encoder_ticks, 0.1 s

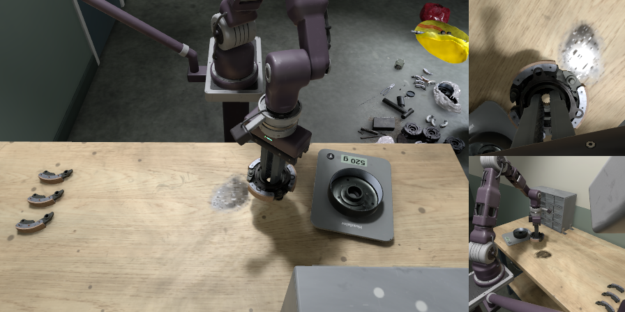R joints -31 26 -13 110 7 45 52, 455 80 105, 0 -1 -100, -63 -78 1, 11. Camera 871 22 678, -63 -2 -78, -2 100 -1
1698,2338,1896,3302,2132,2562,2643,11

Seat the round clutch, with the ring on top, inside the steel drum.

1626,2362,1927,3247,2124,2591,2689,19
